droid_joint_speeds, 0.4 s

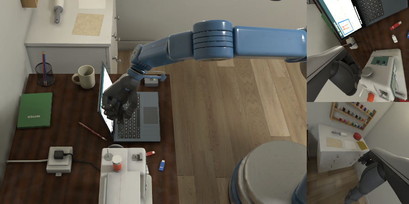R joints 64 -1 -40 82 17 -104 41, 856 73 1192, 0 0 -100, 100 0 0, 136, tips 21 -16 175, 30 148 177, 6 149 178, -18 150 173, -40 147 146. L joints -40 120 0 101 64 -70 19, 505 807 1036, -59 71 -37, -71 -24 67, 0, tips 30 -63 114, 24 -68 177, 9 -62 105, -14 -57 94, -32 -55 85. Torso joints 468. Camera -228 1458 2286, 44 -50 -75, -73 -69 3

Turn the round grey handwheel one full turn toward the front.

[0.00, 0.00, 0.00, 0.01, 0.00, 0.00, 0.00, 0.00, 0.000, 0.000, 0.000, 0.000, 0.000, 0.000, 0.000, 0.000, 0.000, 0.000, 0.000, 0.000, 0.000, 0.000, 0.000, -0.09, 0.05, 0.10, -0.04, 0.05, -0.01, 0.01, 1.00, 0.000, 0.000, 0.000, 0.000, 0.000, 0.000, 0.000, 0.000, 0.000, 0.000, 0.000, 0.000, 0.000, 0.000, 0.000, 0.000]
